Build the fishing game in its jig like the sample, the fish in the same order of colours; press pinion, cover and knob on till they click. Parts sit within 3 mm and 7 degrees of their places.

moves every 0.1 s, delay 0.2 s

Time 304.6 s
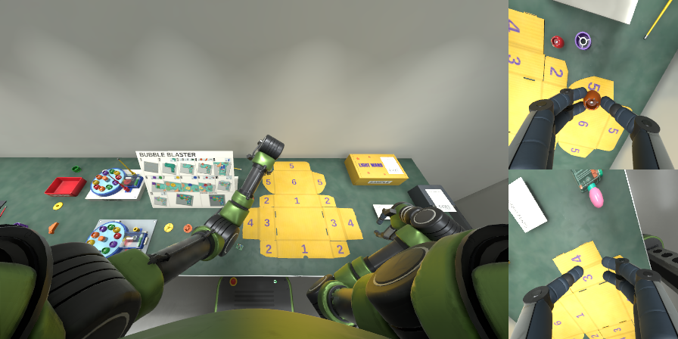C554 R620658299500600500467500405026t500477646i512521647m488521647e555652243 L511661366501600498482502598018t500518645i512483647m488483647e470639282 E500554

L464467453
L457468457
L455470462
L456472465
L464477472
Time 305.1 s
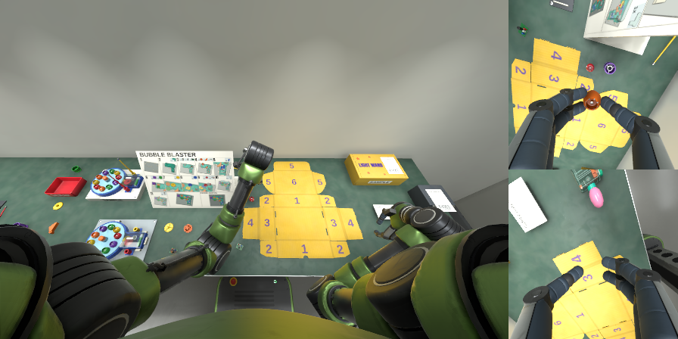C554 R620658299500600500467500405026t500477646i512521647m488521647e556652244 L496647346502600498482502598018t500518645i512483647m488483647e463645272 E500554

L471483479499499501500
L475492487499494501500
L474500493500487501500
L467505494502477500500
L460508494504470500500
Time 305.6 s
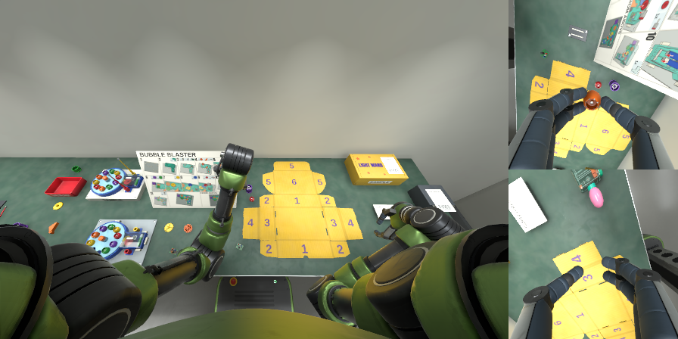C554 R620658299500600500467500405026t500477646i512521647m488521647e556652244 L483641337501600497476503597018t500518645i512483647m488483647e459647269 E500554

L455509493506466499500
L455509493508465500500
L456509493509464500500
L458508493511465501500
L458508493512465501500
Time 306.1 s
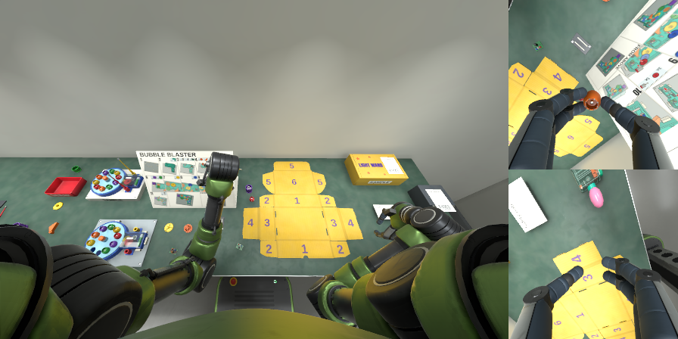C554 R620657299500600500467500405026t500477646i512521647m488521647e556652244 L465645335501600508433495574018t500518645i512483647m488483647e452650260 E500554

L459509493513465501500
L459509493514465501500
L459509493515466501500
L459508493516467501500
L460509492517467501500
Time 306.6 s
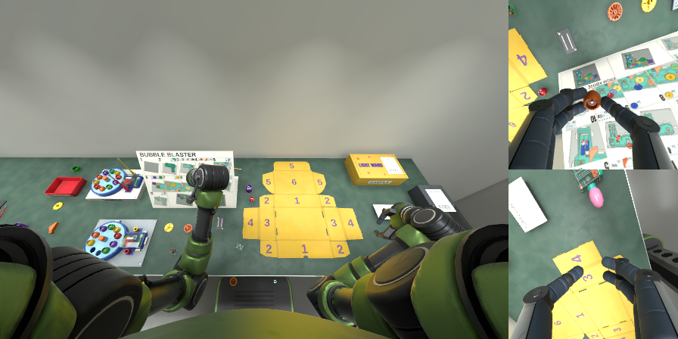C554 R620658299500600500467500405026t500477646i512521647m488521647e556652244 L447649332492596526405485527018t500518645i512483647m488483647e447652249 E500554

L460509492518468500500
L460509492519468499500
L461509492521469497500
L463509492522470495500
L465508491523472492500
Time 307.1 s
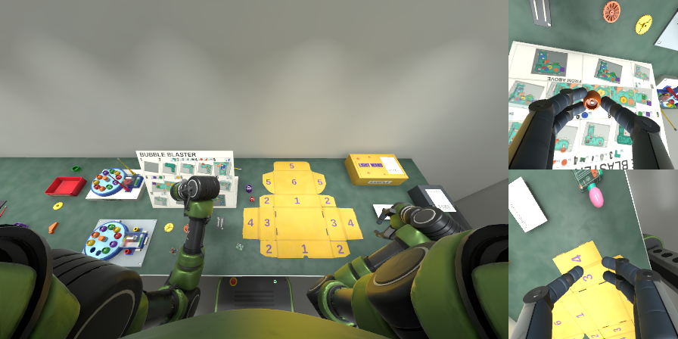C554 R620658299500600500467500405026t500477646i512521647m488521647e556652244 L429652330476587544404486475018t500518645i512483647m488483647e444652238 E500554

L468507491523473490500
L471506491523474488500
L474506491523475486500
L477505492522475483500
L480505492521476481500
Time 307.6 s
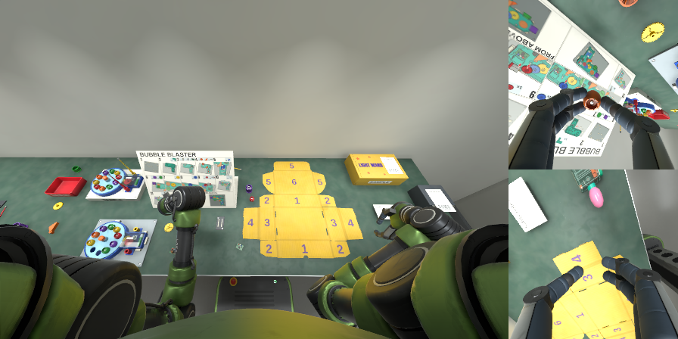C554 R620658299500600500467500405026t500477646i512521647m488521647e556652244 L415656327467573560423515438018t500518645i512483647m488483647e444651227 E500554

L482504493520475480500
L484504493519475479500
L485503494518476478500
L486503493518477478500
L486503493519477478500
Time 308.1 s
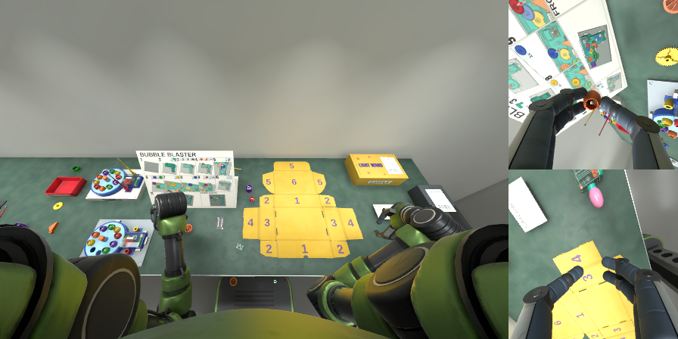C554 R620657299500600500467500405026t500477646i512521647m488521647e556652244 L407658324463564568460555426018t500518645i512483647m488483647e448650223 E500554

L488503494518479479500
L492501496513485485500
hold
hold
L499500499
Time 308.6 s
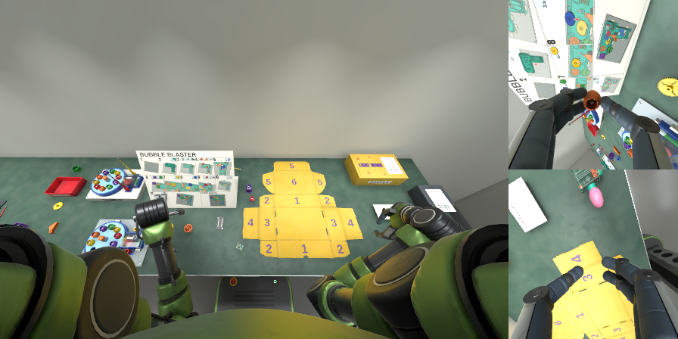C554 R620657299500600500467500405026t500477646i512521647m488521647e556652244 L403658322460558571496576436018t500518645i512483647m488483647e453649221 E500554

hold
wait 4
L501501500
hold
L500500499
hold
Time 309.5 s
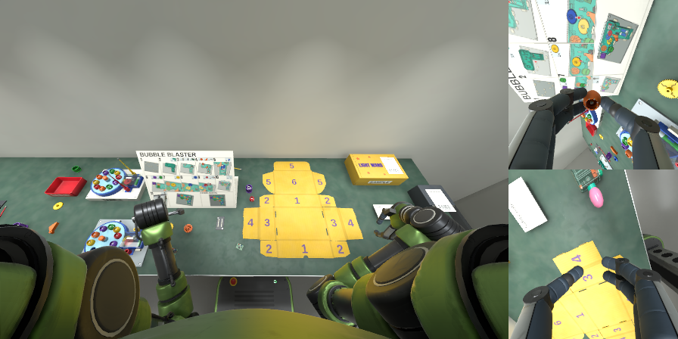C554 R620657299500600500467500405026t500477646i512521647m488521647e556652244 L403659322460558571497576436018t500518645i512483647m488483647e453649221 E500554

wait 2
L496501498506493492500
L492502496512485483500
L489502495515479477500
L488502494515477475500
L488502494513477474500
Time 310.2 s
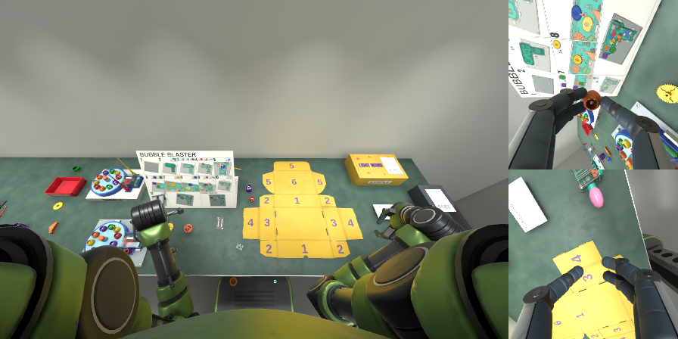C554 R620658299500600500467500405026t500477646i512521647m488521647e556652244 L401659321460557572512581443018t500518645i512483647m488483647e456649221 E500554

L488502494512477473500
L487502494510477472500
L487502493508477472500
L486503493507477473500
L485503493507476473500
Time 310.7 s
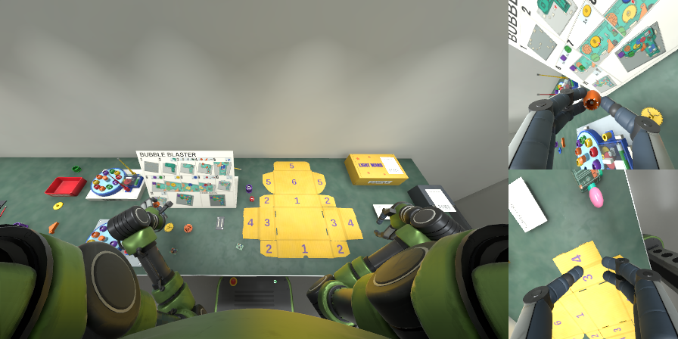C554 R620658299500600500467500405026t500477646i512521647m488521647e556652244 L396660319458560568560575472018t500518645i512483647m488483647e459650226 E500554

L484503492506474474500
L483503491506473475500
L482503490505473475500
L480504488503473475500
L478504487501473475500
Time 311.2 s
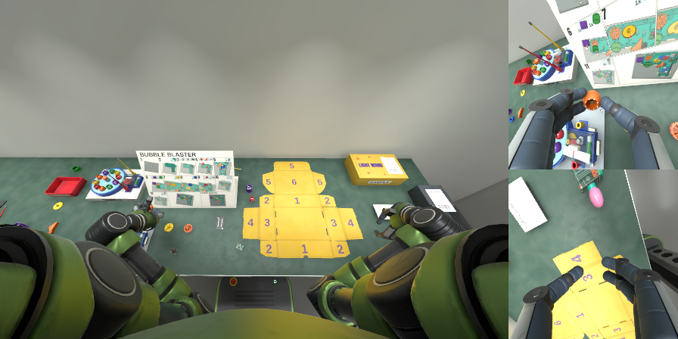C554 R620657299500600500467500405026t500477646i512521647m488521647e556652244 L390662316459570558589545508018t500518645i512483647m488483647e457651233 E500554

L476505485499472476500
L474505484497471477500
L472506482495471478500
L470506481493471478500
L468506479491471479500
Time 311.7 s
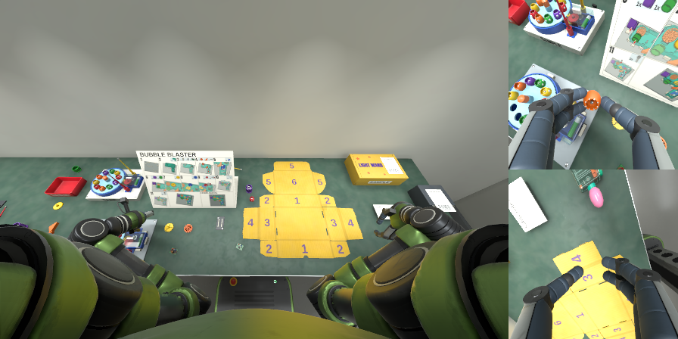C554 R620657299500600500467500405026t500477646i512521647m488521647e556652244 L380664309466584542588511547018t500518645i512483647m488483647e450652240 E500554

L466507478489470480500
L465507477488470481500
L464508477488469482500
L463508476487469483500
L462508475487469485500
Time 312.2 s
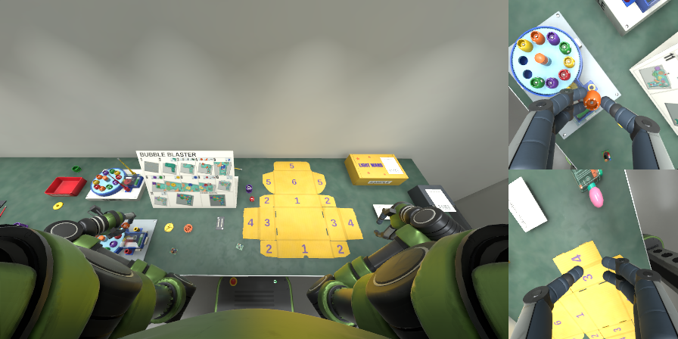C554 R620657299500600500467500405026t500477646i512521647m488521647e556652244 L366668299482597517560497580018t500518645i512483647m488483647e435651246 E500554

L462508475489469487500
L463508475493467491500
L465508475497465496500
L466508475499465499500
L468508476500467501500
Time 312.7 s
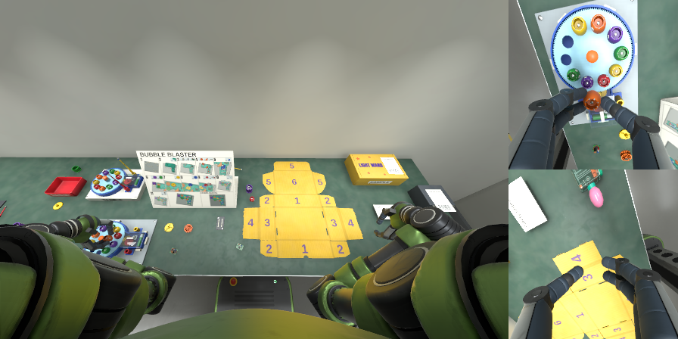C554 R620657299500600500467500405026t500477646i512521647m488521647e556652244 L350672288500600498515502599018t500518645i512483647m488483647e423649249 E500554

L473507479500473501500
L479505484500480501500
L488502490499489501500
hold
hold
